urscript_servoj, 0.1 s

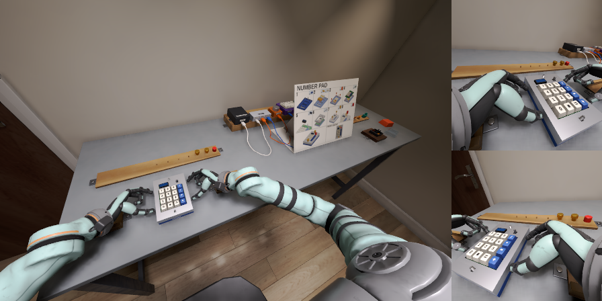R joints 25 45 -30 127 51 -55 92, 456 -72 28, 1 78 -62, 100 -2 -1, 40, tips 13 3 105, 13 75 105, 5 37 61. L joints 29 47 -35 125 50 -51 93, 458 59 27, -2 -80 -61, -100 1 1, 34, tips 12 -7 105, 13 -71 105, 6 -37 62. Torso joints 188. Base. Camera 175 -36 489, 62 -34 -71, -40 -91 8
servoj([0.4423, 0.7918, -0.5262, 2.2092, 0.8965, -0.9638, 1.6060]) # right
rq_move(129) # right
set_thumb([0.013, 0.003, 0.105]) # right
set_index([0.013, 0.075, 0.105]) # right
set_middle([0.005, 0.037, 0.061]) # right
servoj([0.5048, 0.8178, -0.6044, 2.1764, 0.8758, -0.8902, 1.6309]) # left
rq_move(146) # left
set_thumb([0.012, -0.007, 0.105]) # left
set_index([0.013, -0.071, 0.105]) # left
set_middle([0.006, -0.037, 0.062]) # left
set_torso([0.188])
set_base([0.000, 0.000, 0.0000])

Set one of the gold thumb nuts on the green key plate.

servoj([0.4618, 0.8171, -0.5078, 2.2310, 0.9355, -0.9898, 1.6289]) # right
rq_move(125) # right
set_index([0.013, 0.076, 0.105]) # right
set_middle([0.005, 0.037, 0.062]) # right
servoj([0.5185, 0.8325, -0.5890, 2.1981, 0.9035, -0.9077, 1.6518]) # left
rq_move(136) # left
set_thumb([0.013, -0.005, 0.105]) # left
set_index([0.013, -0.073, 0.105]) # left
set_base([0.000, 0.000, 0.0001])
